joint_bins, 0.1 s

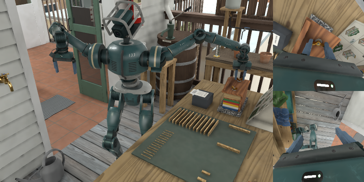R joints -10 128 33 112 -49 92 -143, 350 -300 327, 0 0 -100, 0 -100 0, 110. L joints 43 130 -95 57 -41 74 98, -46 774 182, 0 1 -100, 1 100 1, 39. Torso joints 365. Base. Camera 1591 448 920, -85 -21 -47, -23 97 -3

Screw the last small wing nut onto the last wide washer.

128 128 128 128 128 128 128 255 133 129 131 129 121 130 89 67 128 128 128 128
